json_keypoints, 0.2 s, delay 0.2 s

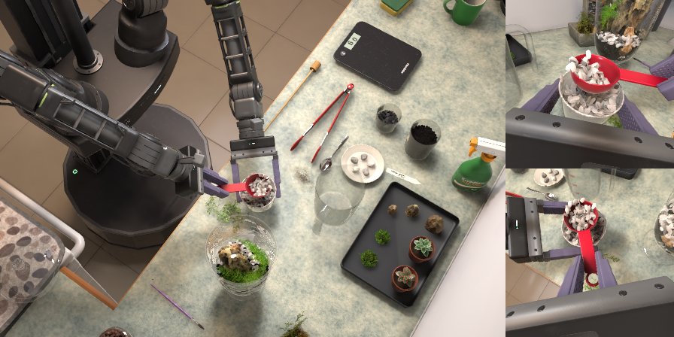R 571 -149 1045, 48 35 -81, 63 -78 3, 21. L 643 -96 992, 60 -69 -41, -78 -62 -9, 87. Camera 959 -575 2375, -24 35 -91, 83 56 -1
{"right": {"points": [513.6, -190.9, 1141.6, 558.0, -133.1, 1044.0, 583.6, -165.0, 1045.4]}, "left": {"points": [571.2, -13.7, 1040.2, 602.0, -129.6, 986.7, 684.8, -63.0, 996.5]}}

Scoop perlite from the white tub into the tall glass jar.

{"right": {"points": [513.6, -191.0, 1148.2, 564.7, -141.6, 1051.0, 577.2, -157.3, 1051.6]}, "left": {"points": [571.2, -13.6, 1040.2, 605.4, -126.8, 987.2, 681.4, -65.7, 996.1]}}
